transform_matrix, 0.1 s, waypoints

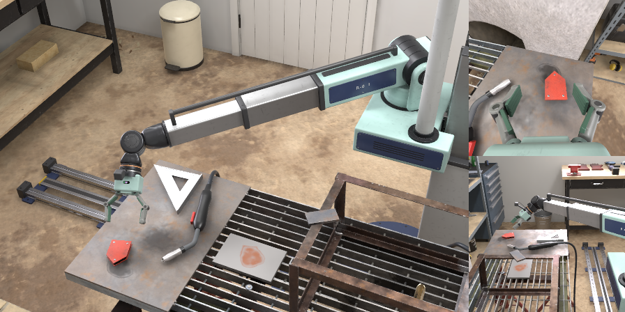R 644 753 902, -26 75 -61, 95 32 0, 90. Camera -246 1761 2235, 35 -68 -65, -90 -44 -4
matrix: -0.195 0.947 -0.257 0.644 0.578 0.323 0.749 0.753 0.792 -0.003 -0.610 0.902; gripper: 0.090

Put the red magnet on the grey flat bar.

matrix: -0.185 0.950 -0.250 0.665 0.577 0.311 0.755 0.755 0.796 -0.004 -0.606 0.884
